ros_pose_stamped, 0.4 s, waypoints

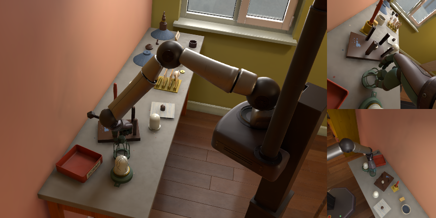R 571 200 107, 0 0 -100, 32 -95 0, 41, tips 15 19 125, 23 74 126, 6 74 125, -10 41 64, -22 39 58. Base. Camera -237 965 1134, 48 -64 -61, -76 -64 7
pose: {position: {x: 0.5708, y: 0.2003, z: 0.1074}, orientation: {x: 0.986, y: 0.164, z: 0.000, w: 0.001}}
gripper: {position: 0.0405}
thumb: {thumb_x: 0.0145, thumb_y: 0.0189, thumb_z: 0.1246}
index: {index_x: 0.0234, index_y: 0.0744, index_z: 0.1256}
middle: {middle_x: 0.0061, middle_y: 0.0745, middle_z: 0.1253}
ring: {ring_x: -0.0102, ring_y: 0.0410, ring_z: 0.0637}
little: {little_x: -0.0216, little_y: 0.0391, little_z: 0.0584}
base: {forward: 0.0000, left: 0.0000, turn_left: 0.000}

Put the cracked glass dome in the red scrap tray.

pose: {position: {x: 0.5691, y: 0.2010, z: 0.1277}, orientation: {x: 0.986, y: 0.164, z: 0.044, w: -0.008}}
gripper: {position: 0.0732}
thumb: {thumb_x: 0.0145, thumb_y: 0.0033, thumb_z: 0.1246}
index: {index_x: 0.0233, index_y: 0.0901, index_z: 0.1256}
middle: {middle_x: 0.0061, middle_y: 0.0917, middle_z: 0.1253}
ring: {ring_x: -0.0102, ring_y: 0.0405, ring_z: 0.0655}
little: {little_x: -0.0207, little_y: 0.0389, little_z: 0.0594}
base: {forward: 0.0002, left: -0.0001, turn_left: 0.000}
